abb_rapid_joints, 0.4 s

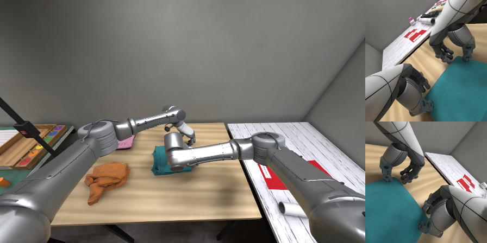R joints 61 26 -82 110 52 -113 160, 535 -44 48, -6 12 -99, 41 -90 -14, 28, tips 15 28 134, 25 73 135, 7 72 135, -11 73 131. L joints 68 21 -70 69 93 -63 -50, 669 -32 49, 2 13 -99, 20 97 14, 28, tips 15 -29 134, 25 -73 135, 6 -73 135, -12 -73 131. Torso joints 748. Base. Camera 142 -3 675, 76 -2 -65, -3 -100 0
T_ROB_R: MoveAbsJ [60.8,25.6,-81.7,109.5,52.1,-112.9,160.1], vmax, fine, tool0;
T_ROB_R: g_MoveTo 27.9;
T_ROB_R: Set_thumb [14.9,28.5,134.3];
T_ROB_R: Set_index [24.8,72.9,135.0];
T_ROB_R: Set_middle [6.5,72.3,135.0];
T_ROB_R: Set_ring [-11.0,73.3,131.0];
T_ROB_L: MoveAbsJ [68.2,21.3,-69.7,68.6,93.5,-63.0,-49.6], vmax, fine, tool0;
T_ROB_L: g_MoveTo 27.5;
T_ROB_L: Set_thumb [15.0,-29.0,133.9];
T_ROB_L: Set_index [24.6,-72.9,135.2];
T_ROB_L: Set_middle [6.3,-72.7,134.9];
T_ROB_L: Set_ring [-11.5,-73.5,131.1];
Set_torso [747.6];
Set_base [0.0,0.0,0.0];

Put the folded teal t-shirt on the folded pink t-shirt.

T_ROB_R: MoveAbsJ [60.4,25.3,-83.4,108.0,51.1,-111.0,160.0], vmax, fine, tool0;
T_ROB_R: g_MoveTo 27.8;
T_ROB_R: Set_thumb [15.4,28.1,134.4];
T_ROB_R: Set_index [24.7,72.4,135.0];
T_ROB_R: Set_middle [6.5,72.1,135.0];
T_ROB_R: Set_ring [-11.1,73.7,131.0];
T_ROB_L: MoveAbsJ [67.1,20.3,-70.0,66.9,92.9,-62.1,-50.9], vmax, fine, tool0;
T_ROB_L: g_MoveTo 27.9;
T_ROB_L: Set_thumb [15.1,-28.7,134.0];
T_ROB_L: Set_index [24.6,-72.8,135.6];
T_ROB_L: Set_ring [-11.6,-74.3,131.1];
Set_base [-0.2,0.2,0.0];
